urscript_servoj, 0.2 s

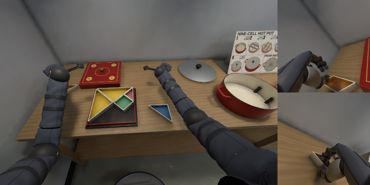R joints 48 8 -26 54 -24 -57 58, 785 -264 28, 35 -21 -91, 79 -45 41, 23, tips 15 28 124, 24 66 125, 6 66 125, -10 40 66, -21 40 59. L joints 35 18 -9 92 -23 -76 41, 683 388 135, 36 30 -88, -68 -56 -47, 13, tips 15 -33 124, 24 -61 126, 7 -61 126, -10 -40 66, -21 -40 59. Torso joints 649. Base. Camera 129 -9 559, 67 -7 -74, -11 -99 0
servoj([0.8375, 0.1482, -0.4575, 0.9483, -0.4161, -0.9892, 1.0151]) # right
rq_move(194) # right
set_thumb([0.015, 0.028, 0.124]) # right
set_index([0.024, 0.066, 0.125]) # right
set_middle([0.006, 0.066, 0.125]) # right
set_ring([-0.010, 0.040, 0.066]) # right
set_little([-0.021, 0.040, 0.059]) # right
servoj([0.6086, 0.3072, -0.1491, 1.6007, -0.3982, -1.3193, 0.7207]) # left
rq_move(219) # left
set_thumb([0.015, -0.033, 0.124]) # left
set_index([0.024, -0.061, 0.126]) # left
set_middle([0.007, -0.061, 0.126]) # left
set_ring([-0.010, -0.040, 0.066]) # left
set_little([-0.021, -0.040, 0.059]) # left
set_torso([0.649])
set_base([0.000, 0.000, 0.0000])

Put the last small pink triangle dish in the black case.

rq_move(218) # right
set_thumb([0.015, 0.033, 0.124]) # right
set_index([0.024, 0.062, 0.125]) # right
set_middle([0.006, 0.062, 0.125]) # right
set_ring([-0.010, 0.040, 0.065]) # right
set_index([0.024, -0.061, 0.125]) # left
set_base([0.000, 0.000, -0.0004])
